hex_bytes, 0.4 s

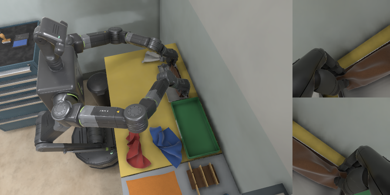R 159 984 636, 5 100 2, 97 -5 22, 0, tips 15 35 124, 20 51 126, 4 47 124, -12 47 122, -28 49 109. L 115 983 843, 5 100 -1, -97 5 -22, 0, tips 16 -35 125, 21 -51 126, 3 -50 125, -13 -47 122, -28 -49 109. Base. Camera 1037, -5 86 52, 100 6 0

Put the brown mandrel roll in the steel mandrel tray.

80875D8679677F4801FFF8008008008008008008008008008008008008008008008048A685F6A381C7F3FFF800800800800800800800800800800800800800800800800800800
